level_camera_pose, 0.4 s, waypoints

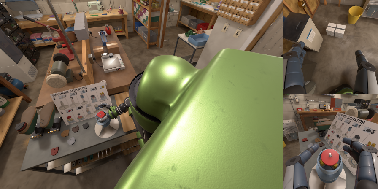R -301 660 396, -95 25 19, 16 -15 98, 63, tips 0 -41 145, 12 39 146, -12 40 147. L -445 789 -599, -48 74 -48, -55 18 82, 126, tips 0 75 145, 12 -74 147, -12 -74 147. Base. Head -66 50. Camera 909, 0 76 64, 100 0 0
R425665349405525519516485598063t500500500i500500500m500500500 L389697100452574452445518582126t500500500i500500500m500500500 B500500500 E500500

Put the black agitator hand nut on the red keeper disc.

R435660356409518536527460588048t500507500i500494500m500493500 B500500501 E501500
